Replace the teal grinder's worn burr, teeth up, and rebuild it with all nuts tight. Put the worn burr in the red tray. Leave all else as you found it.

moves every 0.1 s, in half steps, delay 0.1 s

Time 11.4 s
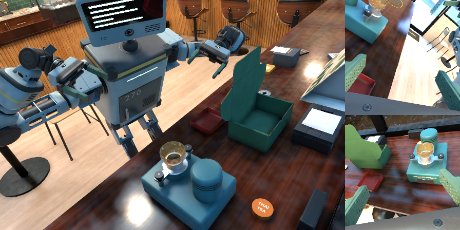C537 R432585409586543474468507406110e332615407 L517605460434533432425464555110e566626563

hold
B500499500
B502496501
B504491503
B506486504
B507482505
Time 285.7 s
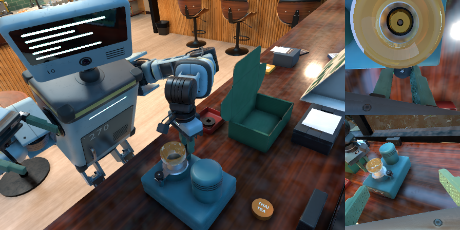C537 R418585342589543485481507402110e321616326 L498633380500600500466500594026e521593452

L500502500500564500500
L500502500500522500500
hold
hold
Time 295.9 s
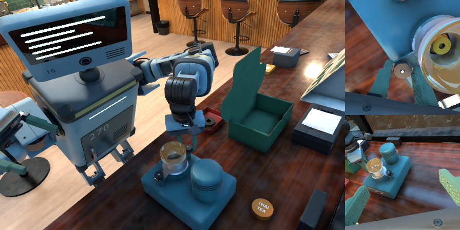C537 R418585342589543486481507402110e321616326 L498633380500600500400500494026e521589453

hold
L500500500500514500500
L500500500500536500500
L500500500500558500500
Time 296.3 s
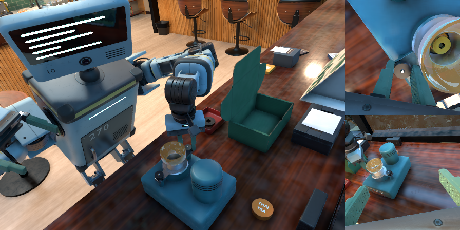C537 R418585342589543485481507402110e321616326 L498633380500600500400500502026e521589453

L500500500500576500500
L500500500500586500500e501508496
L500500500500590500500
L500500500500578500500
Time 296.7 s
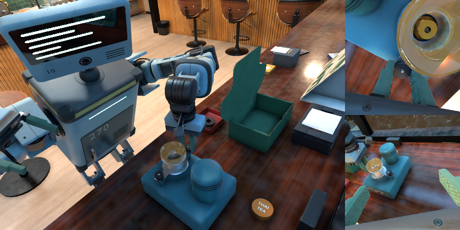C537 R418585342589543485481507402110e321616326 L498633380500600500417500556026e521592452

L500500500501556498500
L500500500501542498500
L500500500500536500500
L500500500500536500500
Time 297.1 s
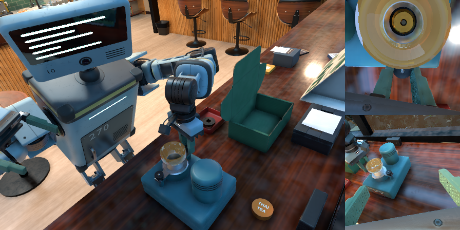C537 R418585342589543485481507402110e321616326 L498633380500600500448500585026e521593452

L500500500500536500500
L500500500500534500500
L500500500500534500500
L500500500500536500500
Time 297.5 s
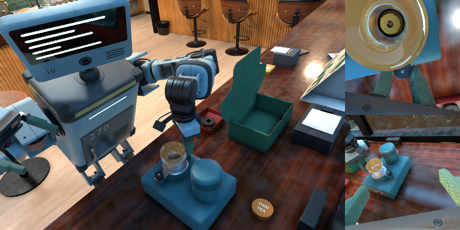C537 R418585342589543485481507402110e321616326 L498633380500600500472500596026e522594451

L500500500500536500500
L500500500500528500500
hold
hold
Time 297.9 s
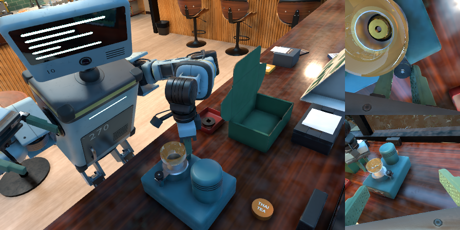C537 R418585342589543485481507402110e321616326 L498633380500600500494500600026e522595451

hold
L500500500498500499510
L500500500498500499505
L500500500500500500500
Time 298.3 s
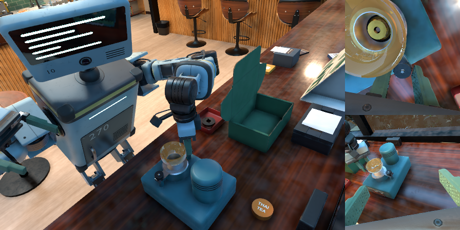C537 R418585342589543485481507402110e321616326 L498633380500600500494500600035e522595452

hold
L500500500500480500500e499490502
L500500500500446500500
L500500500500418500500
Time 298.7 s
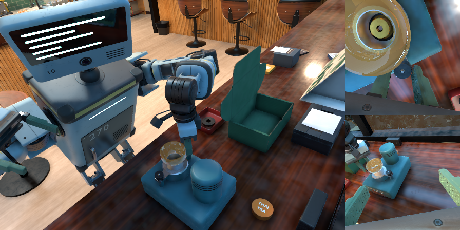C537 R418585342589543486481507402110e320616326 L498633380500600500476500597031e522594452

L500500500500400500500
L500500500500392500500
L500500500499390502500
L500500500499390502500e496480505
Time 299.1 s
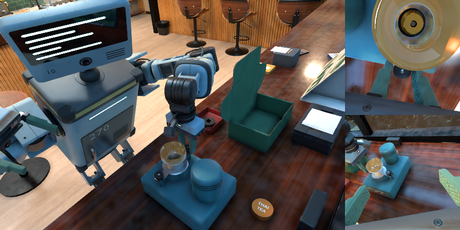C537 R418585342589543485481507402110e320616326 L497633380500600500414500552031e521592452

L500500500500390500500
L500498500500414500500
L500500500500460500500
L500500500500490500500
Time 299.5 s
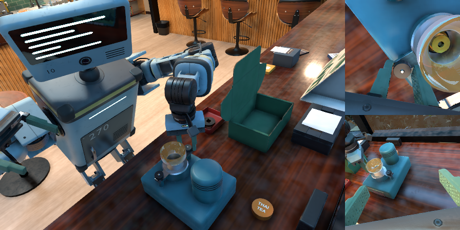C537 R418585342589543485481507402110e321616326 L498633380500600500400500495031e520588453

hold
hold
L500500500500502500484
hold
L500500500500500500500
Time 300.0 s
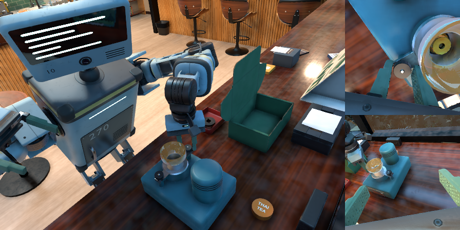C537 R418585342589543486481507402110e321616326 L498633380500600500400500495026e520588453

L500500500
L500500500500510500500
L500500500500526500500
L500500500500536500500
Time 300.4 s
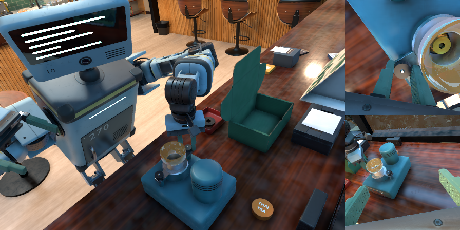C537 R418585342589543485481507402110e321616326 L498633380500600500400500500026e521589453

L500500500500542500500
L500500500500542500500
L500500500500542500500
L500500500500542500500
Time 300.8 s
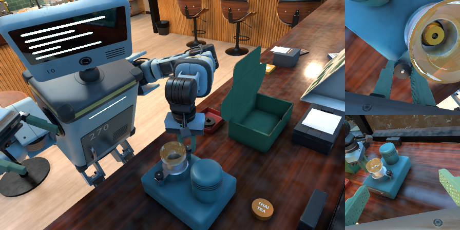C537 R418585342589543485481507402110e321616326 L498633380500600500405500530026e521591453

L500500500500542500500
L500500500500536500500
L500500500500526500500
L500500500500518500500
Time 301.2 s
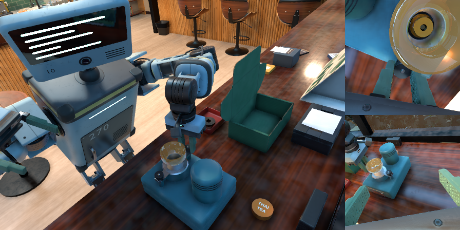C537 R418585342589543485481507402110e321616326 L498633380500600500416500555025e521592452

L500500500500514500500
L500500500500514500500
L500500500500516500500
L500500500500516500500
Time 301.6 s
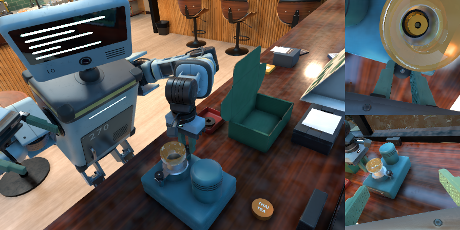C537 R418585342589543485481507402110e321616326 L498633380500600500422500563025e521592452

L500500500500516500500
L500500500500516500500
L500500500500516500500
L500500500500496500500
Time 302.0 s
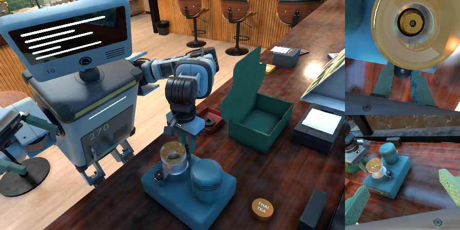C537 R418585342589543485481507402110e321616326 L498633380500600500430500571025e521593452

hold
hold
hold
hold
L500500500500498500510
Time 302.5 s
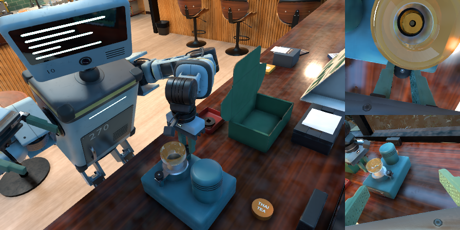C537 R418585342589543485481507402110e321616326 L498633380500600500428500569025e521593452

L500500500500498500507
hold
hold
L500492500
L500474500498498499500
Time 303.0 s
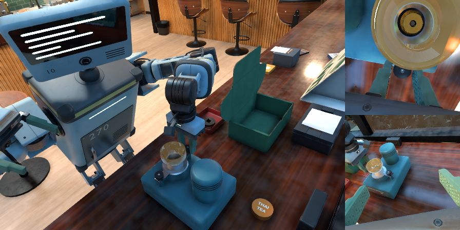C537 R418585342589543485481507402110e321616326 L498633380500600500427500569032e521592452

L501454496494494498500
L502436492485488493500
L502428488480482492500
L501430484475478492500
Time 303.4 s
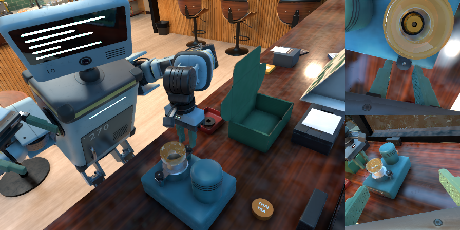C537 R418585342589543485481507402110e321616326 L498622379503600492423507564032e520586454

L499434477475476494500
L495434469478472497500
L486442458482470503500
L477460445489468507500
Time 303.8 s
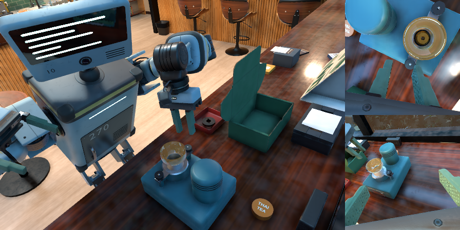C537 R418585343589543485481507402110e321616326 L497608373509597477413519545032e516579453

L469482438493468510500
L462508438497468511500
L462526445501468511500
L461540455509470513500
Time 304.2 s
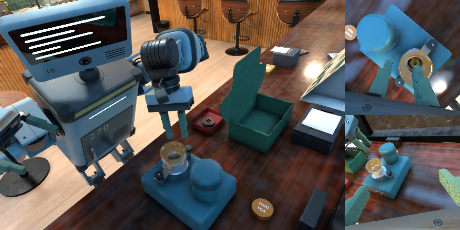C537 R418585342589543485481507402110e321616326 L490606360507597475403513521032e508578441

L462546467515472513500
L460550480522476511500
L463548491524480509500
L466544500521484506500
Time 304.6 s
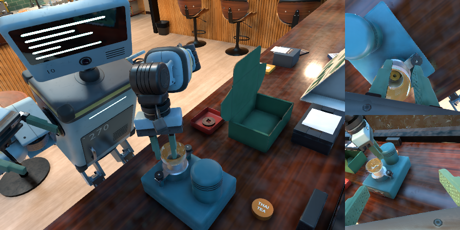C537 R418585342589543485481507402110e321616326 L481616354503599489400503502032e499582430

L473536506515488505500
L478526510510492503500
L484516510504494501500
hold
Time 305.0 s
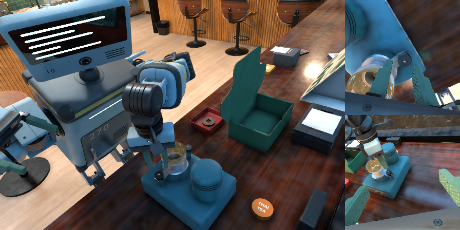C537 R418585342589543485481507402110e321616326 L476623355500600500400500494032e497585428

L499502502
hold
hold
L501516498
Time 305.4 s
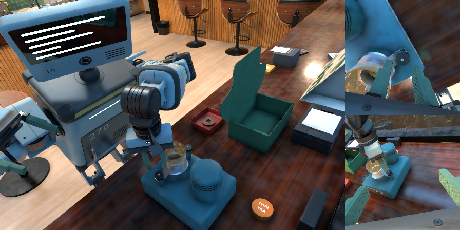C537 R418585342589543485481507402110e321616326 L475623356500600500400500493032e498585428

L501532498
L500538500502502501500e506510500
L500536500e506510500
L500530500500500500500
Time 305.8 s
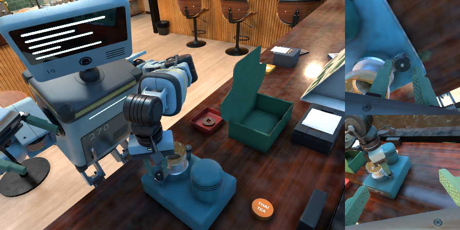C537 R418585342589543486481507402110e321616326 L475631355500600500400500494032e499588428

L500522500
L500512500
hold
L500500500
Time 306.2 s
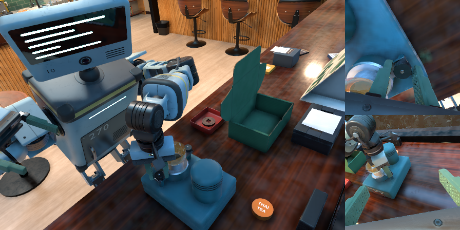C537 R418585342589543485481507402110e321616326 L475634355500600500400500494032e500589428

hold
L500500500500500500483
hold
hold
hold
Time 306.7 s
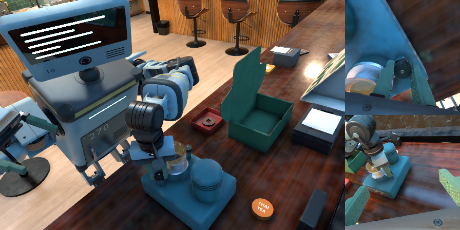C537 R418585342589543485481507402110e321616326 L475634355500600500400500494026e500589428

L500500500500502500500
L500500500500518500500
L500500500500534500500
L500500500500540500500
L500500500500542500500
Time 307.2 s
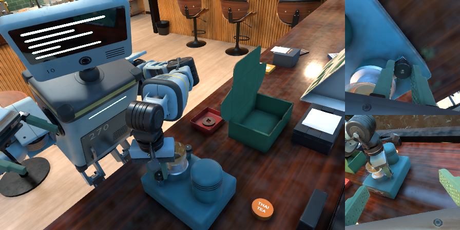C537 R418585342589543485481507402110e321616326 L475634355500600500401500514026e500590428

L500500500500542500500
L500500500500540500500
L500500500500532500500
L500500500500520500500
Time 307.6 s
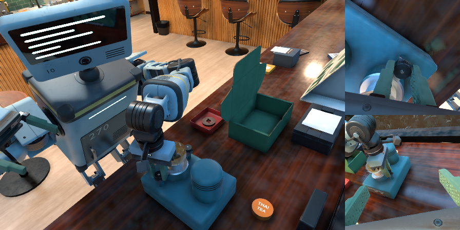C537 R418585342589543485481507402110e321616326 L475634355500600500409500541026e500591427

L500500500500516500500
L500500500500516500500
L500500500500514500500
L500500500500514500500
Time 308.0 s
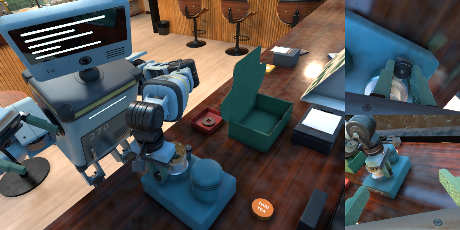C537 R418585342589543485481507402110e321616326 L475634355500600500413500550026e500591427

L500500500500516500500
L500500500500516500500
L500500500500516500500
L500500500500516500500
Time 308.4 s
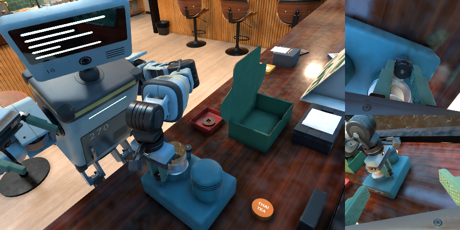C537 R418585342589543485481507402110e321616326 L475634355500600500419500559026e500592427

L500500500500516500500
L500500500500516500500
L500500500500496500500
hold
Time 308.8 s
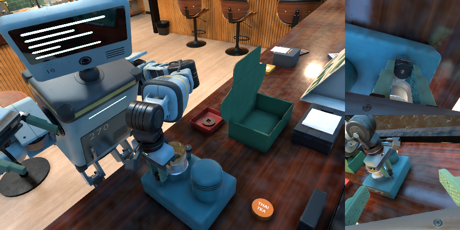C537 R418585342589543485481507402110e321616326 L475634355500600500423500564026e500592427

hold
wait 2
L500500500500498500510
L500500500500500500506
hold
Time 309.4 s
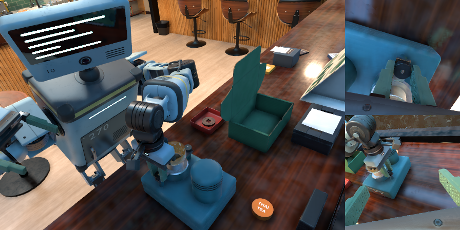C537 R418585342589543485481507402110e321616326 L475634355500600500422500562035e500592427

hold
L500496500
L500478500498498499500
L500458500496498499500
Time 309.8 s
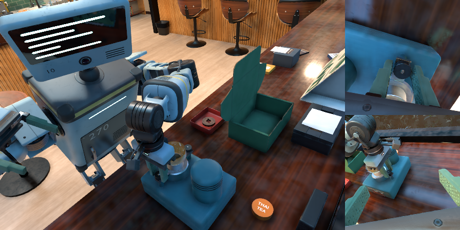C537 R418585342589543485481507402110e321616326 L475633355500600500422500562032e500591427

L504438501487496496500
L505426504477494493500
L509424511471492493500
L513428519468492495500
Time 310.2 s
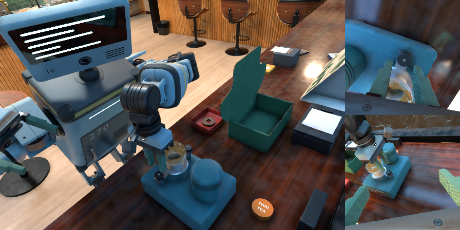C537 R418585342589543486481507402110e321616326 L476619356504599488420510559032e503583434

L519430527466490494500
L522432538468488495500
L527436554473488498500
L533444569481486501500
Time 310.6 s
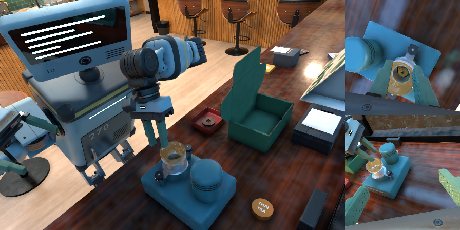C537 R418585342589543486481507402110e321617326 L480604363510593465416527547032e512577449

L539454579490484499500
L539466585498484501500
L540478588501484502500
L542486590504484501500e523494576
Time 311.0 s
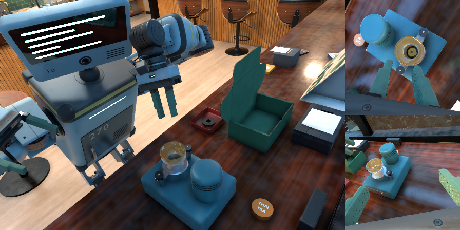C537 R418585342589543486481507402110e321617326 L489595380514590459411530535032e520575465

L543494593506482500500
L542500594509482499500
L542508594509482497500
L541512592509484497500
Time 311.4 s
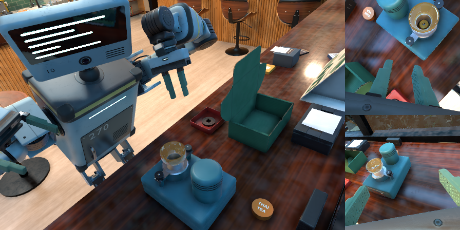C537 R418585343589543486481507402110e321617326 L498594401520592465407529524032e524576482

L540516588507486496500
L536518580506488495500e507516573
L532522568502490494500
L529524557499492496500
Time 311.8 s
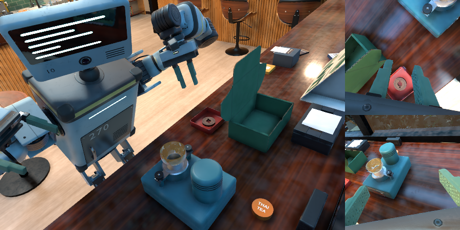C537 R418585343589543486481507402110e321617326 L506597419526592471406532516032e526580498

L522524544499494498500
L517524534499494498500
L510522522
L507518512498498499500
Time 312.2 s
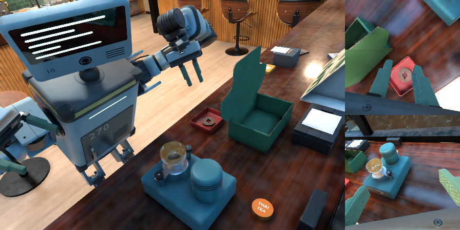C537 R418585343589543486481507402110e321616326 L511602428530591471407534511032e527585507

hold
hold
L498500499
hold
